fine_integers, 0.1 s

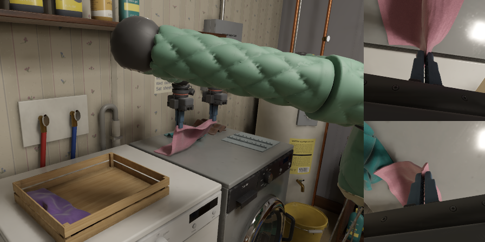R 740 -67 141, 0 1 -100, -100 3 0, 4. L 765 136 140, 1 0 -100, -100 8 -1, 4. Base. Camera 35 944 449, 64 -72 -26, -74 -67 4
74011,-6715,14133,-21869,22460,10,421,76548,13617,14039,-21265,23071,-51,412,0,0,0

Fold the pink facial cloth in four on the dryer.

71749,-7481,16634,-22067,22284,22,493,73416,13015,16464,-21702,22666,-48,472,-13,1,0
